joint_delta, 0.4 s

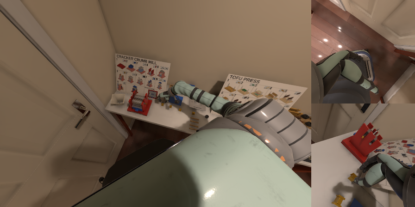R joints 8 45 -24 91 80 -57 -18, 408 -291 912, 0 0 -100, 71 71 0, 26, tips 13 20 104, 17 59 105, 3 59 105. L joints -7 9 -22 32 91 -17 69, 160 204 618, 53 -68 -51, 27 -43 86, 81, tips 13 10 103, 18 -89 104, 3 -90 105. Torso joints 443. Base. Head -29 57. Camera 52 -34 1562, 47 -26 -84, -48 -88 0

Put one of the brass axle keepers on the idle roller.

R499496498492499506491501t500500500i500500500m500500500 Lt500500500 B500500500
